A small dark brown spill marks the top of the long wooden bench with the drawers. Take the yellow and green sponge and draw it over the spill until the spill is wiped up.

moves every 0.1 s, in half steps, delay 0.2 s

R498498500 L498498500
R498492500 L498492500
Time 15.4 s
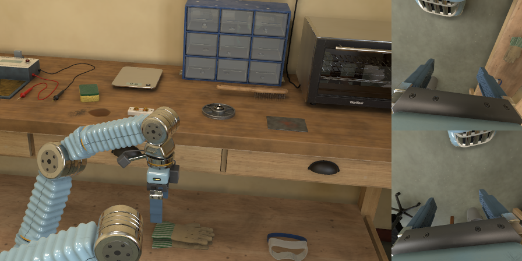C527 R474673387500600500509500600094e405654384 L484675488500600500509500600094e418656512

R498482500e502484500 L498482500e502484500
R498468500e500468500 L498466500e500468500
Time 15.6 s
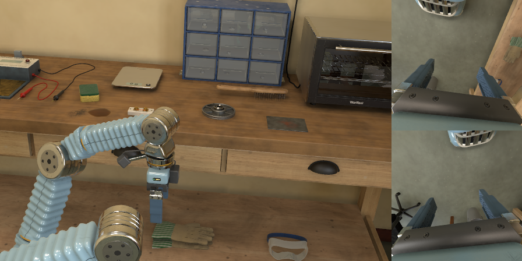C527 R474672387500600500509500600094e405654384 L483675488500600500509500600094e418656511

R498454500e502456500 L498452500e502456498
R498442500e508456506 L498442500e506456494
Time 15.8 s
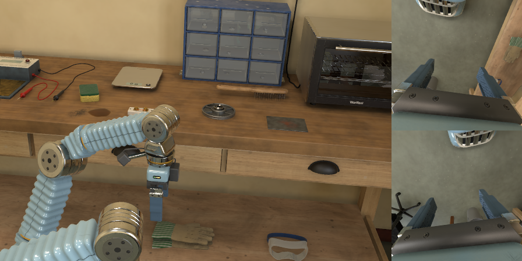C527 R474670387500600500509500600094e405651384 L483672488500600500509500600094e418653511

R500442500e510456507 L500444500e506456494
R498450500e504456502 L500450500e504456498
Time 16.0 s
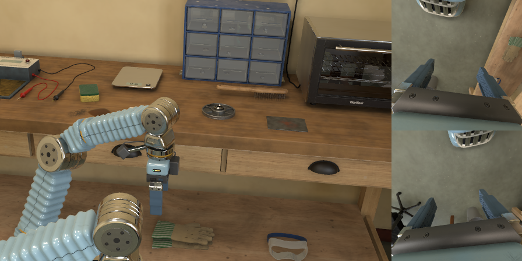C527 R474664387500600500509500600094e406646385 L483666488500600500509500600094e418648511

R498454500e502456500 L498454500e502456500
R498452500e500456500 L498454500e500456500
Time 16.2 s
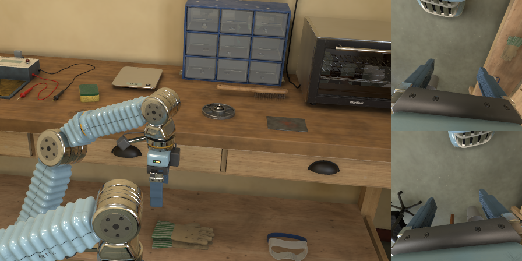C527 R474660387500600500509500600094e406644385 L484663488500600500509500600094e419646511

R498452500e502456500 L498452500e500456500
R498456500e500456500 L498454500e500456500
